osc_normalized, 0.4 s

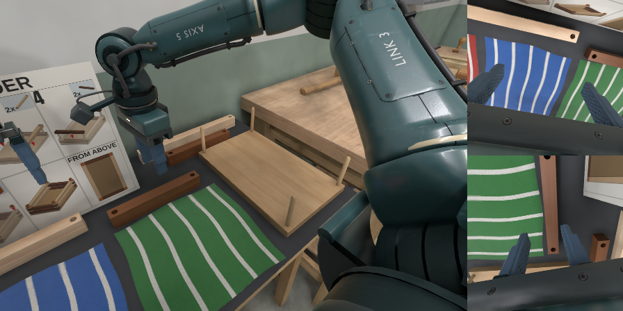R 479 -154 128, -1 1 -100, 99 13 0, 44. L 475 73 192, 0 0 -100, 0 -100 0, 110. Base. Head -39 38. Camera 96 -54 425, 61 -50 -61, -63 -78 0

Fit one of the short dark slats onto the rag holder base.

[0.063, 0.058, -0.313, -0.003, 0.000, -0.197, 0.19, 0.000, 0.000, 0.000, 0.000, 0.000, 0.000, -1.00, 0.000, 0.000, 0.000, 0.000, 0.000]
